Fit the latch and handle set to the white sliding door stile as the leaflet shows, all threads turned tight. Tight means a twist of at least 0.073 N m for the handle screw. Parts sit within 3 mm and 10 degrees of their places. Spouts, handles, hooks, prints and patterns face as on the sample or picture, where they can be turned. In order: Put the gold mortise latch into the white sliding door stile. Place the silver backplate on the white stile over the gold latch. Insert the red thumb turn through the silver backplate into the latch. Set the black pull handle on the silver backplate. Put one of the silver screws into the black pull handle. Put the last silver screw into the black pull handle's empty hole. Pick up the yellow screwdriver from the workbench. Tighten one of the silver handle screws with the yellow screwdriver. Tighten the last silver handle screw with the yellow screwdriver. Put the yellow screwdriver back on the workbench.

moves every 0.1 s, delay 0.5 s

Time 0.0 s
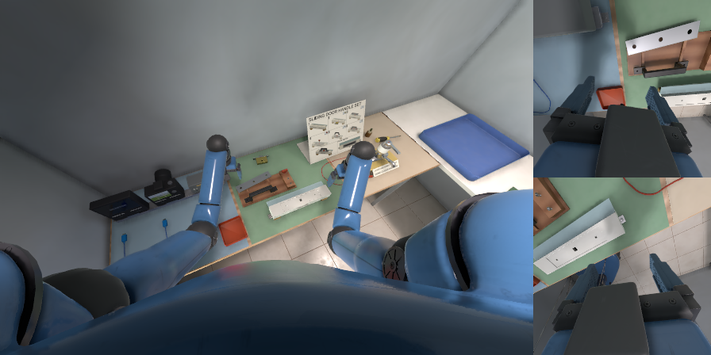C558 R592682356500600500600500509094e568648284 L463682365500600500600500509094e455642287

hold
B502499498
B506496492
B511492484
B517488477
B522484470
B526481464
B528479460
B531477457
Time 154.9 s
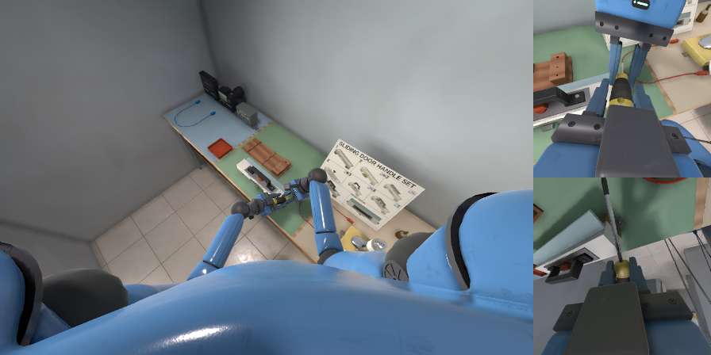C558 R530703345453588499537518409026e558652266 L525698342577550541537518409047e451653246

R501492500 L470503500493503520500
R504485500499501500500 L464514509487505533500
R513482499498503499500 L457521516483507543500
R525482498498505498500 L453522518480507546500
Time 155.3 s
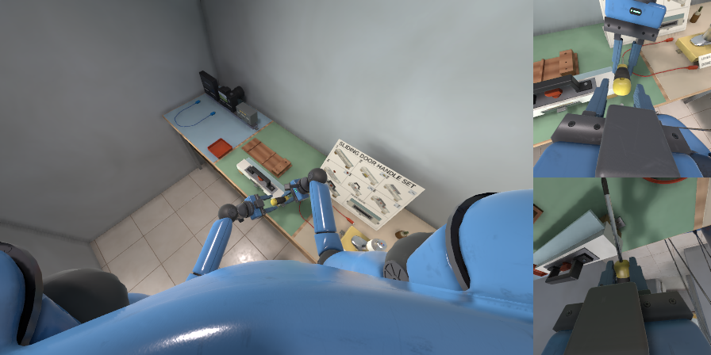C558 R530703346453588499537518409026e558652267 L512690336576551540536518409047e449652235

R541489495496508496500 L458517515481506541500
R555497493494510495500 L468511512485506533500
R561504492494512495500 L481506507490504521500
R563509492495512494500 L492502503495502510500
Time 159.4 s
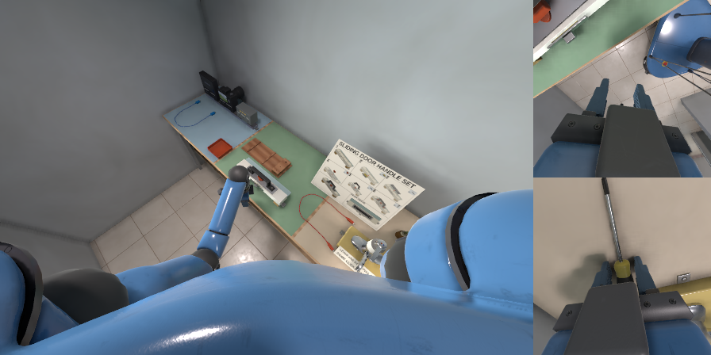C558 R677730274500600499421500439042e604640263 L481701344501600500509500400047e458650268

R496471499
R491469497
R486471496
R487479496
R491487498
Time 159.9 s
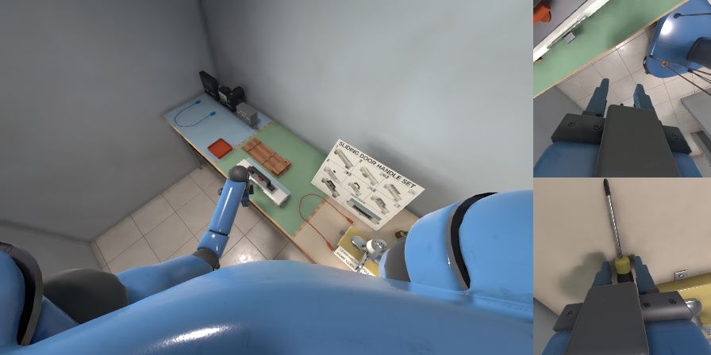C558 R677726274500600499421500439042e603641263 L481701344500600500509500400047e458650268

R495494499
hold
hold
hold
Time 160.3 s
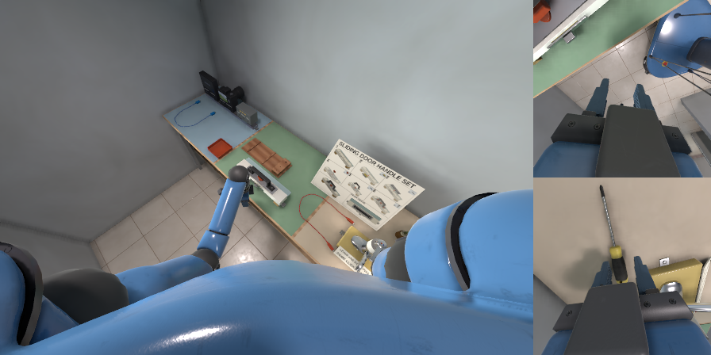C558 R673713273501600499421500439042e595645261 L481701344500600500509500400047e458650268

hold
hold
hold
hold
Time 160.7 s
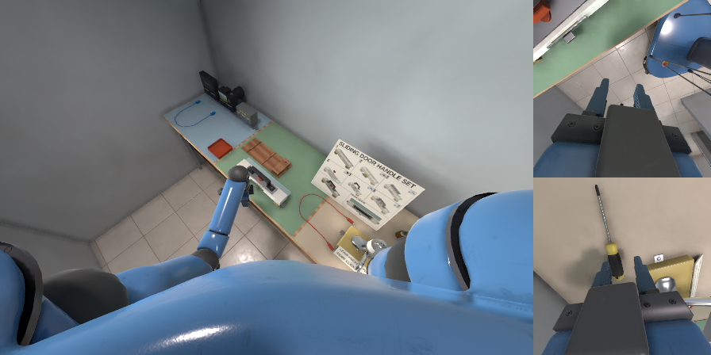C558 R671711273500600499421500439042e592646261 L481701344501600500509500400047e458650268

hold
hold
hold
hold
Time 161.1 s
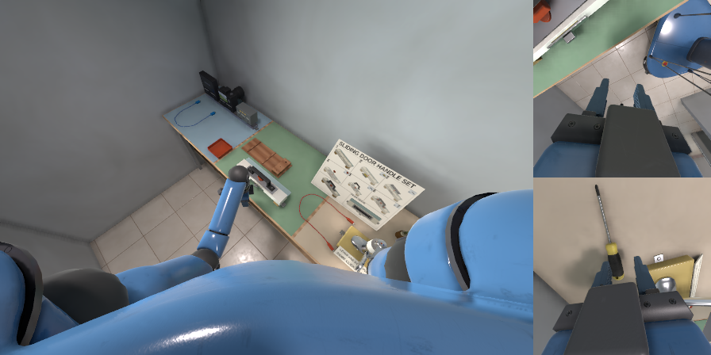C558 R671711273500600499421500439042e592646261 L481701344501600500509500400047e458650268

hold
hold
hold
hold
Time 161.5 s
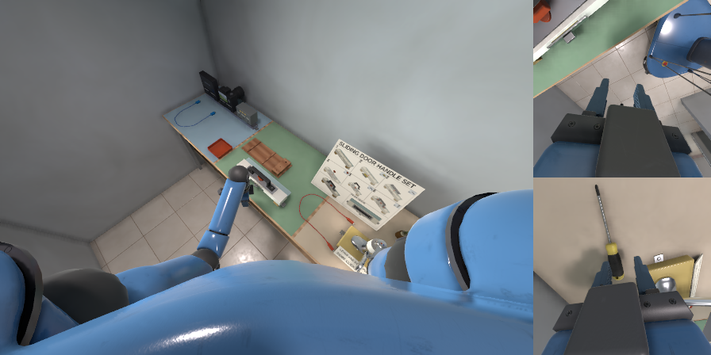C558 R671711273500600499421500439042e592646261 L481701344501600500509500400047e458650268

done
